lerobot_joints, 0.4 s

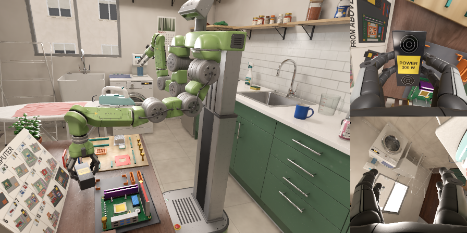R joints 73 -6 86 87 115 154 -5, 221 -632 1230, 24 -75 -62, 74 56 -39, 126, tips 18 -74 147, 18 74 147, -18 74 147, -18 -74 147. L joints 8 24 50 23 40 -119 50, 628 272 841, 1 1 -100, -95 -31 -1, 49, tips 18 32 146, 18 -33 146, -18 -33 146, -18 32 146. Torso joints 671. Base. Camera 491 1096 1381, -28 -90 -34, -96 28 4
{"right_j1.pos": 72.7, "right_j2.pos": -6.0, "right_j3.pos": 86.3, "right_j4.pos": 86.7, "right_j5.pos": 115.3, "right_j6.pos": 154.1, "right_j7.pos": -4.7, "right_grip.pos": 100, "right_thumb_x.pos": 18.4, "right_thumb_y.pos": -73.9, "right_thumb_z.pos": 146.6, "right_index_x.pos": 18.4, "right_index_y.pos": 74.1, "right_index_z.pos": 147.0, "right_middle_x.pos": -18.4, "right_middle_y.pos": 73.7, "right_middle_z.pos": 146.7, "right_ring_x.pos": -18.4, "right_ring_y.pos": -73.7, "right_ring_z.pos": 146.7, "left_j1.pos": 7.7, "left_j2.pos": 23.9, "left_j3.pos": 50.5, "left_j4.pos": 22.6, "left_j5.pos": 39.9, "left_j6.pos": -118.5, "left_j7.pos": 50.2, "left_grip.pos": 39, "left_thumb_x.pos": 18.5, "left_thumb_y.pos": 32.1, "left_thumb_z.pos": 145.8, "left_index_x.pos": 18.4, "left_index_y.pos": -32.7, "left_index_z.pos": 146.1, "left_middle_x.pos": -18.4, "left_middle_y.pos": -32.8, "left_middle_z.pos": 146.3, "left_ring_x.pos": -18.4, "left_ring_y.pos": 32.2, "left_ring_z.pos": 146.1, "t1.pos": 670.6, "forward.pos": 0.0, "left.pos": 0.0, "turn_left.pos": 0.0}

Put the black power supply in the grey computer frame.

{"right_j1.pos": 72.6, "right_j2.pos": -5.9, "right_j3.pos": 86.2, "right_j4.pos": 86.7, "right_j5.pos": 115.3, "right_j6.pos": 154.0, "right_j7.pos": -4.7, "right_grip.pos": 100, "right_thumb_x.pos": 18.4, "right_thumb_y.pos": -73.8, "right_thumb_z.pos": 146.7, "right_index_x.pos": 18.4, "right_index_y.pos": 74.0, "right_index_z.pos": 147.0, "right_middle_x.pos": -18.4, "right_middle_y.pos": 73.6, "right_middle_z.pos": 146.7, "right_ring_x.pos": -18.4, "right_ring_y.pos": -73.6, "right_ring_z.pos": 146.7, "left_j1.pos": 7.9, "left_j2.pos": 4.5, "left_j3.pos": 75.5, "left_j4.pos": 19.6, "left_j5.pos": 42.8, "left_j6.pos": -123.6, "left_j7.pos": 94.2, "left_grip.pos": 27, "left_thumb_x.pos": 18.5, "left_thumb_y.pos": -3.3, "left_thumb_z.pos": 131.4, "left_index_x.pos": 18.4, "left_index_y.pos": 17.0, "left_index_z.pos": 121.4, "left_middle_x.pos": -18.4, "left_middle_y.pos": 17.0, "left_middle_z.pos": 121.7, "left_ring_x.pos": -18.4, "left_ring_y.pos": -16.6, "left_ring_z.pos": 121.6, "t1.pos": 670.8, "forward.pos": -0.1, "left.pos": 0.1, "turn_left.pos": 0.0}
